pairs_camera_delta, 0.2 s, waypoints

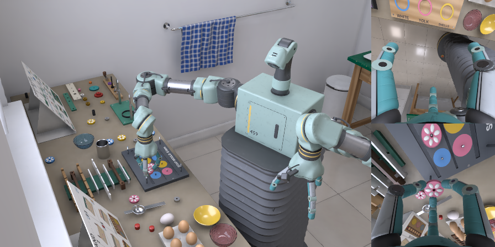R -158 190 1684, 1 83 56, 84 30 -45, 37, tips 0 -25 146, 24 14 146, -23 13 146. L 339 208 1190, 1 82 57, -92 -21 32, 142, tips 0 82 147, 71 -41 147, -71 -41 147. Base. Camera 1200, -1 -83 -56

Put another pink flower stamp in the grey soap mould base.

R: position x=-3 y=-101 z=+153 rotation rx=+0.3 ry=+0.0 rz=+0.0 grip=-15 thumb thumb_x=+0 thumb_y=+7 thumb_z=-2 index index_x=-11 index_y=-5 index_z=-4 middle middle_x=+11 middle_y=-4 middle_z=-4 | L: position x=+0 y=+0 z=+0 | base forward=+0 left=+0 turn_left=+0.0
